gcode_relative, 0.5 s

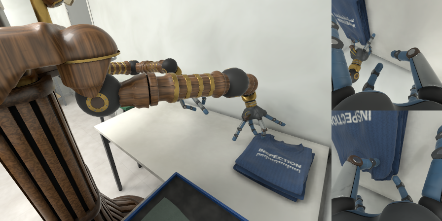R 867 -379 69, -2 -42 -91, 56 75 -35, 62, tips 0 -41 179, 146 0 157, -1 41 179, -146 0 157. L 630 -114 258, 43 -32 -84, -77 35 -53, 40, tips 0 30 179, 146 0 158, 0 -30 179, -146 0 158. Base. Camera -15 -709 694, 50 73 -47, 79 -60 -8

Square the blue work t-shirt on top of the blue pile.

T1 G91 G1 X0.0 Y-12.4 Z-0.4 A0.0 B0.0 C0.0 S61.5
T2 G91 G1 X0.0 Y0.0 Z0.0 A0.0 B0.0 C0.0 S40.2
